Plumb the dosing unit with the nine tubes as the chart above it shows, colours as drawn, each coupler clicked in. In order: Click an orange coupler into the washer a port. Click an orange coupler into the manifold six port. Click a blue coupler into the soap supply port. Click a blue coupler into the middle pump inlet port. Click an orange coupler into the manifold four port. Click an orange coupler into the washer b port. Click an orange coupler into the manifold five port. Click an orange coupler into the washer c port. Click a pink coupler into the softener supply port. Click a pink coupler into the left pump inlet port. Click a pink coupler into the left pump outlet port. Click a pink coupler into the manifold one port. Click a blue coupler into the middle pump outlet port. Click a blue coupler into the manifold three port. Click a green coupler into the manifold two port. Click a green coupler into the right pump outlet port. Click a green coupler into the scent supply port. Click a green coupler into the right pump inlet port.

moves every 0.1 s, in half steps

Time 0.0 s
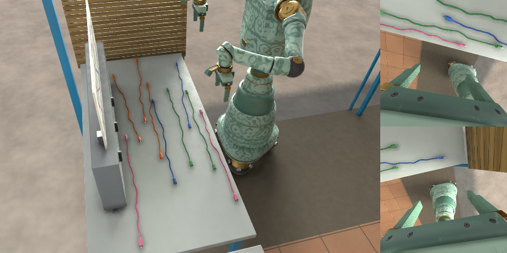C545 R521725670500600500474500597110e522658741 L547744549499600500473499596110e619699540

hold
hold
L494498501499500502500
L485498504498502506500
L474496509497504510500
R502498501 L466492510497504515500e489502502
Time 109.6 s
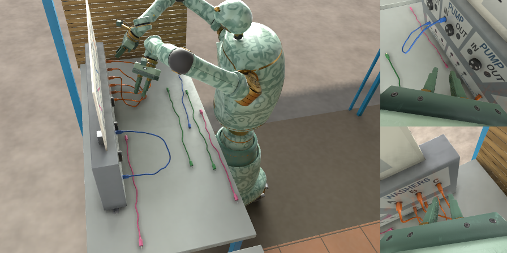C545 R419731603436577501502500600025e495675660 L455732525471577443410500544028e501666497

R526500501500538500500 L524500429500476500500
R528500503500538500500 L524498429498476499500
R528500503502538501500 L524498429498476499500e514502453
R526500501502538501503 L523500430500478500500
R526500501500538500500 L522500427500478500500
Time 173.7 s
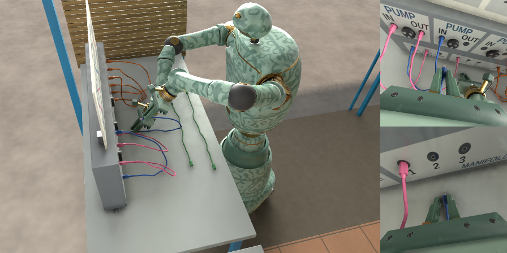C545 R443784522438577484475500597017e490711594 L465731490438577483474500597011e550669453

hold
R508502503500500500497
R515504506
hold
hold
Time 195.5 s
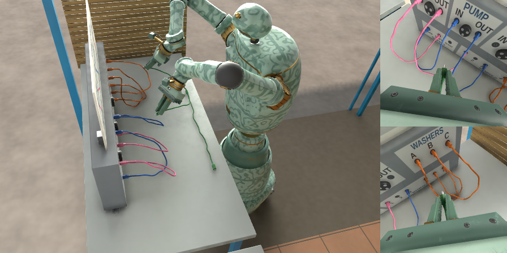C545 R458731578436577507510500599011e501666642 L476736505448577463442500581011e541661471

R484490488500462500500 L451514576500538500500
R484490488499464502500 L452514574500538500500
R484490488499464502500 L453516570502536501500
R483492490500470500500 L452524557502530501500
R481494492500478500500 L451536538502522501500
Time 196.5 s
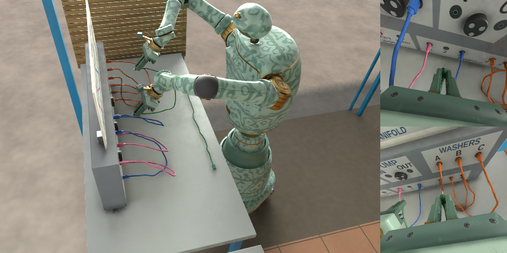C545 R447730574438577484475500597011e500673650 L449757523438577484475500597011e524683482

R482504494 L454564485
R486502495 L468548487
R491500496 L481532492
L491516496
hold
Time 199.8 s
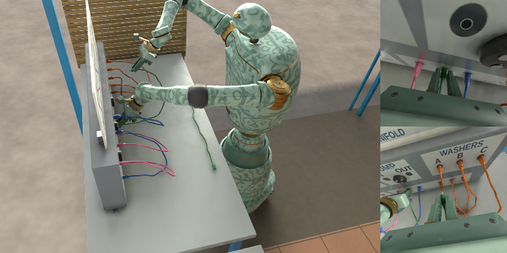C545 R443731573438577484475500597011e499674649 L428769517438577484475500597021e518700489

L510486503
L521472505
L537450509
L554430514
R503498500 L564420516
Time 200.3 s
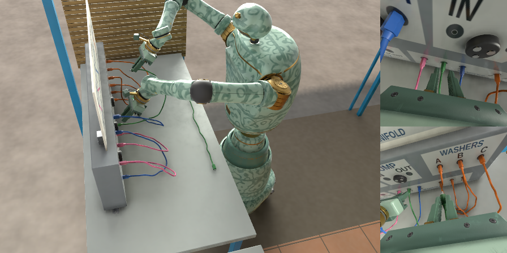C545 R443731573438577484475500597011e499674649 L436759519438576484475500597021e521689485

R502498494 L567420513501498498500e530432472
R504498473 L563430501500490497500
R506500450 L559442483498484499504
R507502424 L552458461500474500500
R508500405 L548470443501466498500
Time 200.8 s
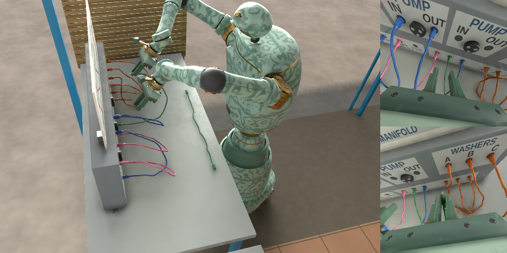C545 R444732562438577484475500597011e496673639 L453741517440576476463500593025e529673479

R502504404 L546476435500462497500
R491510413497498500500 L546476435498462499503
R474520437 L546478435500462500500
R459528458 L546478435500460500500
R459524478 L546478435498460499500
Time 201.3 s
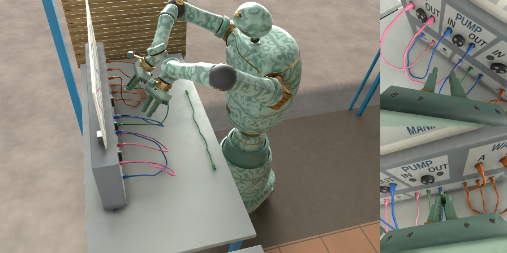C545 R439736542438577483474500597011e492677618 L465735499452577458434499575028e537665474

R470518491 L545478441498464499500
R484508498 L535482454498472499500
L525490469500480500500
L513494482500488500500
R502498501
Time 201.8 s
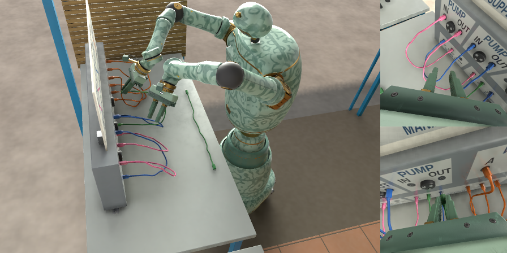C545 R435739541438577483474500597011e491680616 L473732488463577448418499558028e541661471

hold
hold
hold
R486500500
R472504497500502500500
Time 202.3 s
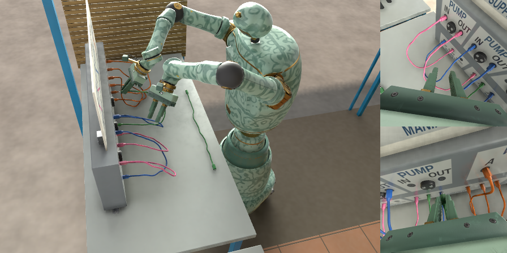C545 R433739541438576483474500597011e491680616 L473732488463577447418500557028e541661471

R468504497
R469502495
R473498493
R477498494
R479498495
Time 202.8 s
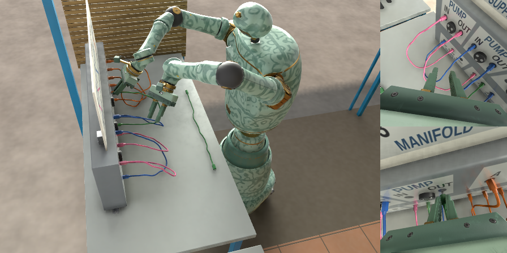C545 R425739539438577484475500597011e490684612 L473732488463577447418500557028e541661471

R480498493
R476498493
R470500491
R465500490 L497502498
R463500491
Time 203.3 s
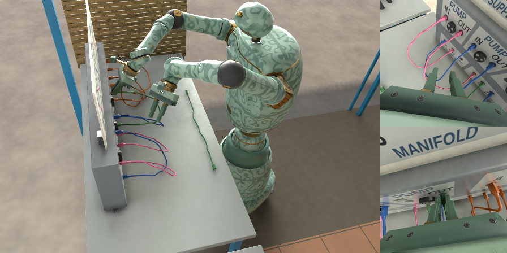C545 R423739539440579485476500597012e490686609 L474731489463576447418500558028e541661471

R467500491
R471500492
R488500496
R504500501
R507498500
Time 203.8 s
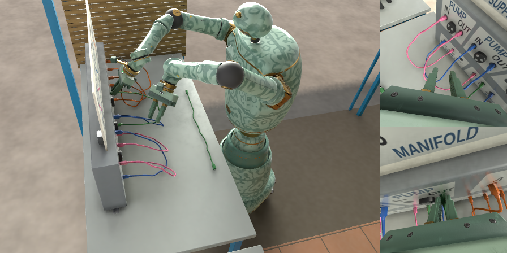C545 R423740539439578485476500597011e490684610 L473731488463577447418500557028e541661471

R507498500
hold
hold
R503498500500500500510
R503496500 L504498501
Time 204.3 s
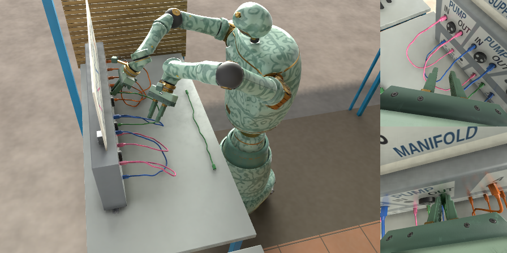C545 R423740539437576484475500597020e490684611 L473732488463577447418500557028e541661471

R510486503 L512500496500496500500
R521474508 L520500492500490500500
R539464521500506500500 L536498487500482500500
R554464534500514500500 L551498480500476500500
R563474550501522498500e513462536 L561498477500472500500
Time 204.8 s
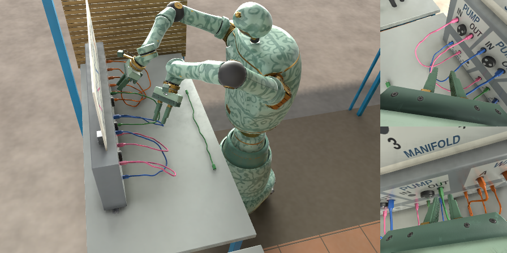C545 R431733543437576487480500598021e492677616 L480732485470577443412500547028e543659470

R565488564501530498504 L562500478500470500500
R565496571500536500500 L561500477498470499500
R567500575500538500500 L563500476498468499500
R570502574501540498500 L565500478500468500500
R570502574501540498500 L565500478501470498500
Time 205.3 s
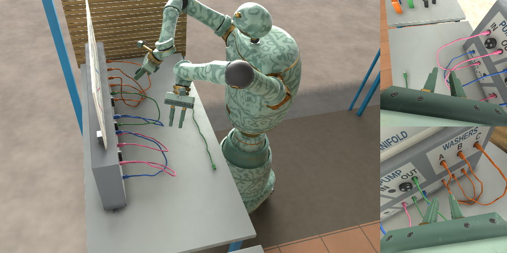C545 R447731559435576504508501600025e496668625 L496732479485576437403499523028e548657466

R570502574503540500500 L563500476500470497500e519502477
R569502576503540500504 L562500478498470499500e516512470
R570502574501540498500 L562500478500470500500e519512470
R571500573501538498500 L562500478500470500500e521506473
R569500572501538498500 L560498481498470499500e520508472
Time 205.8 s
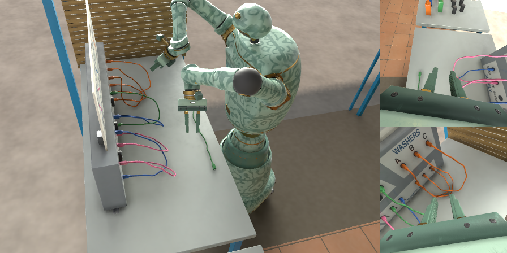C545 R468732581442577529545501589029e501661631 L515732472505577436400499492028e554658459

R564502565501536498500 L556498483498472499500e518516468
R548502549501526498500 L541500487500480500500
R531500532503518500500 L526502491501488498500
R516500519 L513500495
R505500506 L506498499498498499500
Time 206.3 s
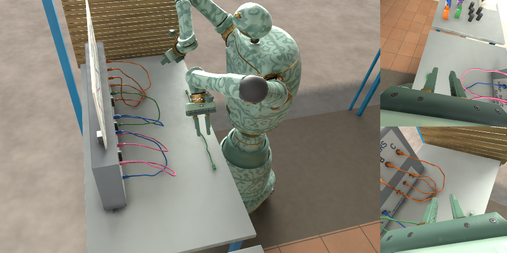C545 R479732592450576540563500578029e504659635 L524732469516577438403500476028e558661453

hold
L500500500500500500500
L500500500 B500500501
B500500511
B499499526
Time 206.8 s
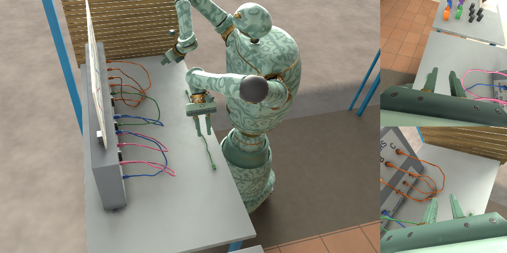C545 R479732591450577540562500579029e503659633 L525732468517576438403500474028e560661453

B499498535
B499498532
B500499518
hold
hold
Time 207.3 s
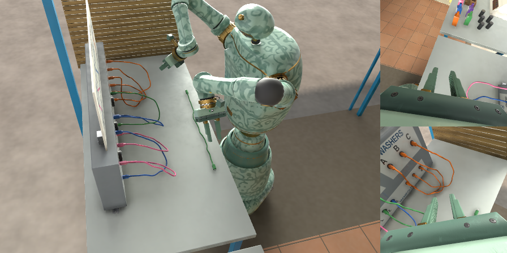C545 R478732581446576536555499584029e497659626 L534732463522577440406500466028e570661451

hold
hold
hold
hold
R511510508500506500500 L503514507
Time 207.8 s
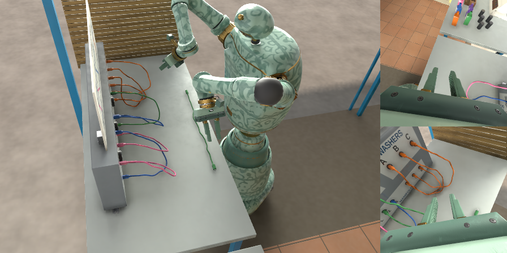C545 R477732581446577536555499584029e497659626 L534732463522577439406500466028e570661451

R523522516500512500500 L508534513500502500500
R539540528500522500500 L511558523500506500500
R554554538500530500500 L512580531500506500500
R562562544500536500500 L514594535502506501500
R566566545500538500500 L516598533502508501500
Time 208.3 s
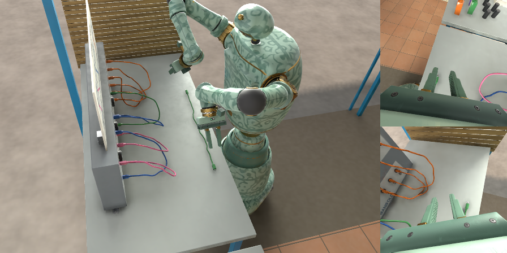C545 R491746590457576548575500566029e493666622 L537753470519576438404500471028e558671450

R568568546500538500500 L513598526502508501500
R566568545500538500500 L509594519502506501500
R558572539500538500500 L505576511502506501500
R545576530498538499500 L502552504
R529572518498534499500e478584504 L502526501
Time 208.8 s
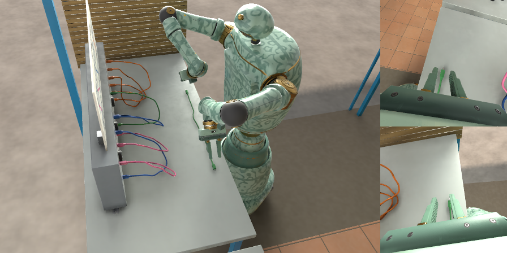C545 R505764600475576559592500539029e484686618 L539773474515577437403500476028e546687453

R516564509500526500500e484572501
R508542503500516500500 L500500500
R503520500497508500500
hold
R500500500500500500500
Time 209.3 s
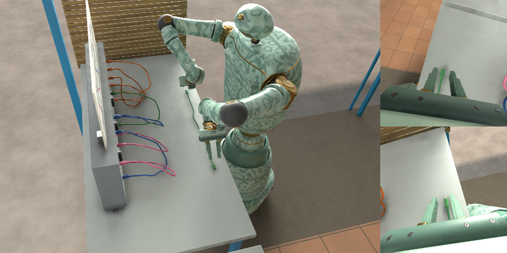C545 R507774601484577562597500525029e481697619 L539774474515577438403500476028e546688453

hold
hold
R503510500 L501510496
R504524498500502500500 L500522493
R502534497500504500500 L501534491e496530495
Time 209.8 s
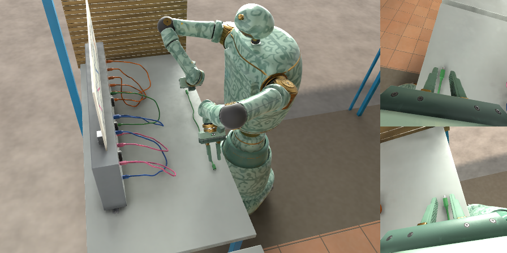C545 R508778601484576563597500524029e481699618 L538777473515577438403500476028e546690452

R502538497 L501538491e495534497
R503536500 L501536496e494528498
R502530501 L500530500e492526504
R500520500 L500522500
R501514498 L503514500
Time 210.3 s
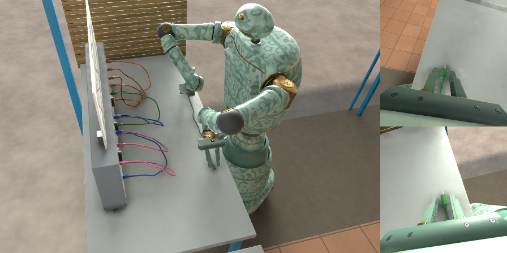C545 R508786601485576563597500523029e481706616 L538785472515577438403500476028e544697452

R503508500 L502506501500500500500
R502502501
hold
L500500500
R500498500500502500470 L500500500500500500471
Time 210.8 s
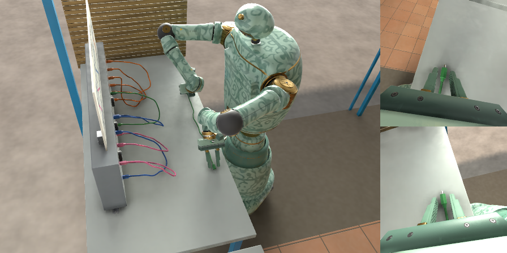C545 R508787600485577563597500523028e481706616 L538786472515577438403500476028e544698452

hold
hold
R502500501
R502498501 L501496498
R502490501 L500488500
R500476500500498500500 L502476501500502500500
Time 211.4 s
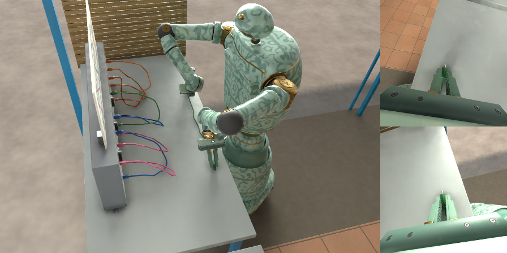C545 R508786601485577563597500522011e481706616 L538785472516577438403500476011e544697452

R500454497500492500500 L500454503500506500500
R500434493500486500500 L497434505500512500500
R498420489500478500500 L491422509500520500500
R490416486502472501500 L485416514498528499500
R474422481502468501500 L469422520498532499500
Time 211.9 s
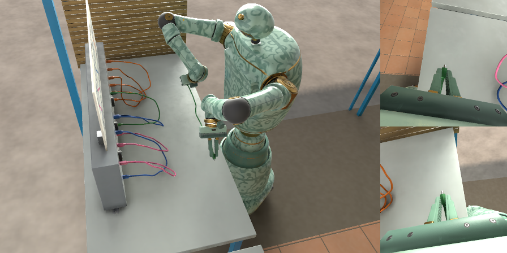C545 R507768598475577559592500539011e483689615 L536767474505577436400500491011e548681454

R455432478503464500500e521426508 L454434524500534500500
R434444475503464500500 L437444526500534500500
R421450473500464500500 L429450528500532500500
R418452474499464502500 L425454530500532500500
R418452474499464502500 L424454531502534501500
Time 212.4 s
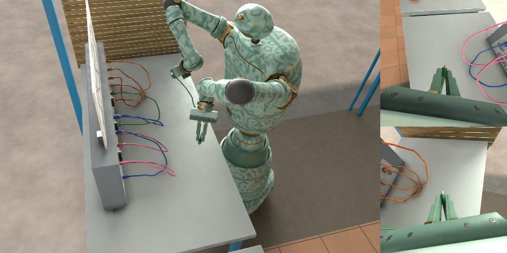C545 R491754592459577549576500565011e489671621 L521753480488577437402501520011e550668461

R416452472499464502500 L425454530502534501500e504480515
R418452471500464500500 L425454530502532501500
R419454469502462501500 L425454530500532500500
R420454468499462502500 L424452531499534502500
R433458462499464502500 L430460529500534503500
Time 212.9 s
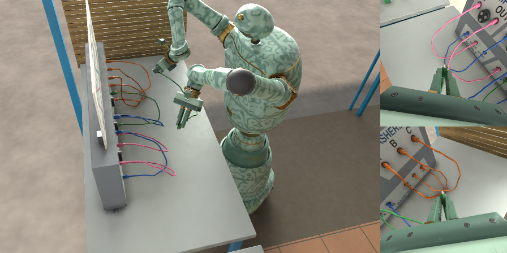C545 R466739583443576530546500589011e495664630 L498739490468577445414501552011e550663466

R449464454499464502500 L438472525502534501500
R472474439499464502500 L447486519502536501500
R493482427500466500500 L455496515502536501500
R505488420500466500500 L460502511502536501500
R512490418500466500500 L462506512500536500500
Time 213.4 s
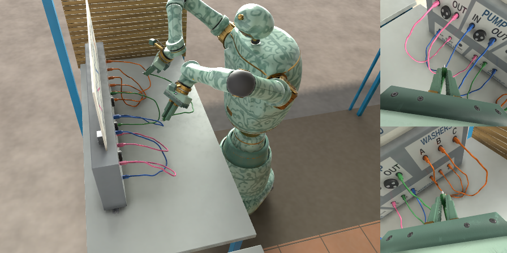C545 R459733566436576510515500599011e495662627 L484736495451577460436500577011e550665464

R514492419500466500500 L464508513499536502500
R514490419498466499500 L464506513500536503500
R512490420498468499500 L464506513502536501500
R513492423498470499500 L463512511502534501500
R507494439497474500500 L461526507502528501500
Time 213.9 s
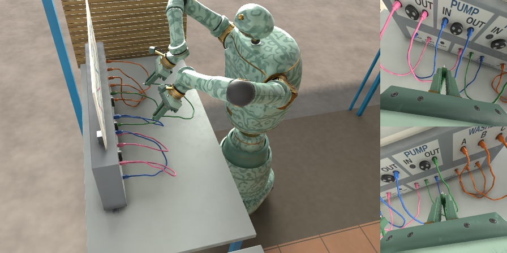C545 R462730546436576492487499599011e494663617 L474738498441577476463500593011e550671459

R501496454499480502500 L459540503500520500500
R491500474500490500500 L456556496500510500500
R486502488 L455570490
R485502494 L456576486
R485502497 L457574481
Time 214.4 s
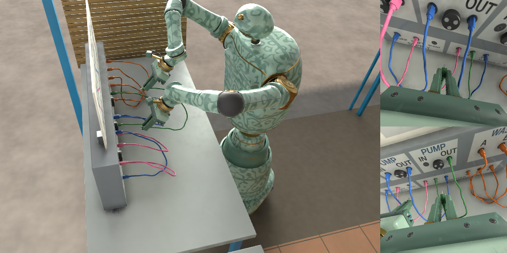C545 R460730536437576484475500597011e493665614 L460755497439577484475500597011e542683459

R482502497 L464560472
R482504497 L469548461
R483504496 L475538453
R483504496 L480530452
R488502496 L487520464
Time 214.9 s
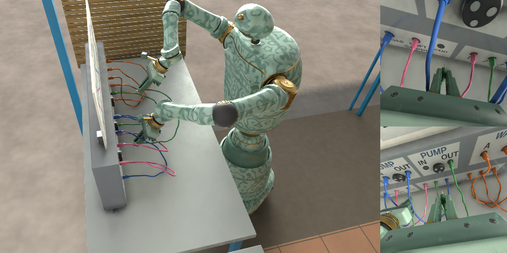C545 R455731535437576484475500597011e492668613 L452767487439577484475500597011e540694458

R494500498 L492512477
R497500500 L496504488
hold
hold
hold
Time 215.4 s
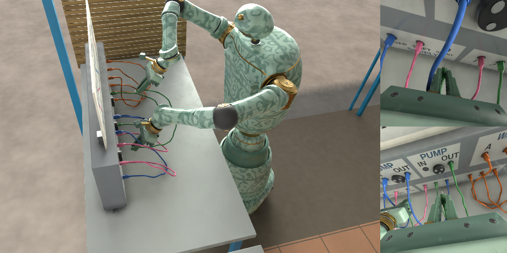C545 R453732535437576484475500597011e491668612 L450769482439577484475500597011e540696457

hold
hold
hold
hold
hold
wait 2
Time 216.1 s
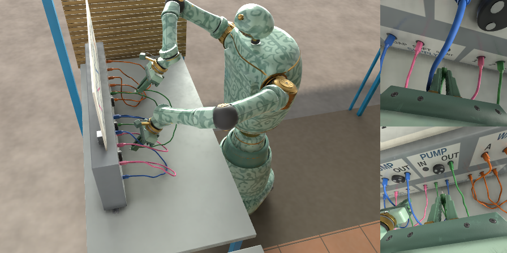C545 R453732535437576484475500597011e491668612 L450769483439577484475500597011e540696457

L486498495
L474498489
L468498487
L468496487499500502500
L471496489
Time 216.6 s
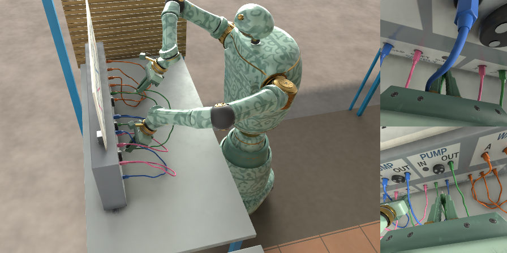C545 R453732535437576484475500597011e491668612 L445769480439577484475500597011e538698460

L476498493
L476498495
L478496497
L476496495
R498500499 L471498492
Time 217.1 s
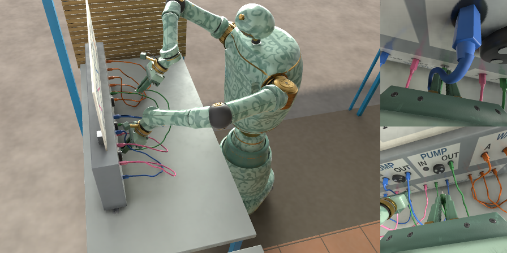C545 R454732535437576484475500597011e491668612 L439769479438577484475500597011e535701463

L468498490
L465498490499500502500
hold
L474498491
L491498496
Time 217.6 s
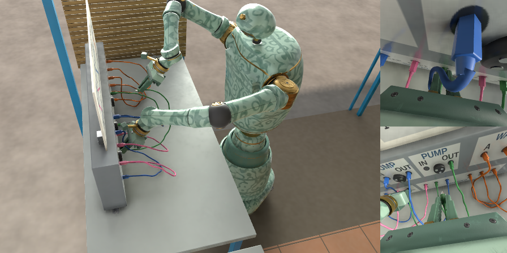C545 R455731535437576484475500597011e491668612 L438769478439578484474499597011e534702465

L507498500
L510498503
hold
hold
hold
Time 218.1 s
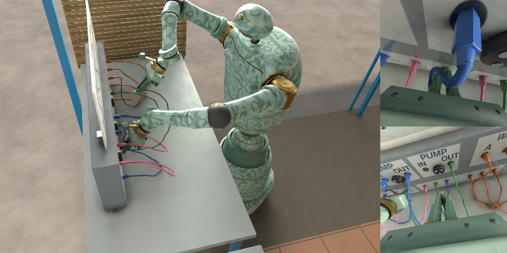C545 R453732535437576484476500597011e491668612 L438769478437576483475500597011e535700463

L503498502501500498510
L502498504
L511488505
L520472507
L537448509500500497500
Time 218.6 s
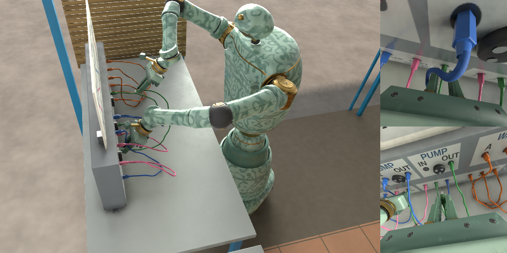C545 R453732535437576484475500597011e491668612 L441767479437576484474499597021e537698461

L556426515
L568418519
R502498494 L569416517
R497500473 L568416514
R491502454500498500500 L568420512501498498503
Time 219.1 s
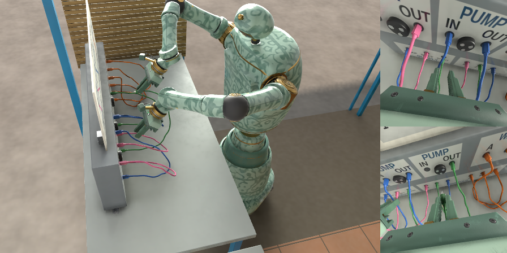C545 R453732533437576484476500597011e491668610 L457746483437576483475500597021e548680454

R479508443 L563434498501490498500
R467516440 L554450482500480497504
R455524453 L546468466500472497500
R452526471499498502500 L541482453500464500500
R465520487 L540488447500462500500
